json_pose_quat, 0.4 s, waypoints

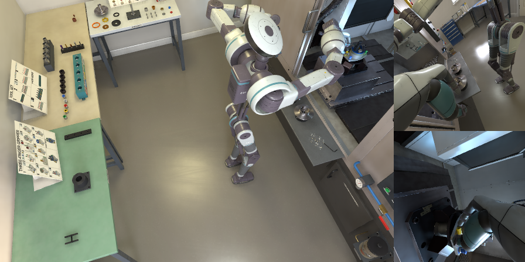R 824 210 289, 18 -61 -77, 95 32 -3, 15, tips 21 33 153, 22 84 156, 8 54 93. L 371 420 213, 5 1 -100, -6 100 1, 19, tips 22 -31 153, 23 -85 155, 9 -55 93. Base. Camera -615 -1071 1805, 11 52 -84, 96 -28 -5
{"right": {"position": [0.824, 0.210, 0.289], "rotation": [0.266, 0.543, 0.768, -0.208], "gripper": 0.015, "thumb": [0.021, 0.033, 0.153], "index": [0.022, 0.084, 0.156], "middle": [0.008, 0.054, 0.093]}, "left": {"position": [0.371, 0.420, 0.213], "rotation": [0.025, -0.031, 0.999, 0.004], "gripper": 0.019, "thumb": [0.022, -0.031, 0.153], "index": [0.023, -0.085, 0.155], "middle": [0.009, -0.055, 0.093]}, "base": [0.000, 0.000, 0.000]}

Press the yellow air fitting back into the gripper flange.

{"right": {"position": [0.822, 0.204, 0.288], "rotation": [0.264, 0.545, 0.767, -0.211], "thumb": [0.022, 0.034, 0.153], "index": [0.022, 0.082, 0.155], "middle": [0.008, 0.054, 0.094]}, "left": {"position": [0.372, 0.420, 0.214], "index": [0.022, -0.085, 0.154]}}
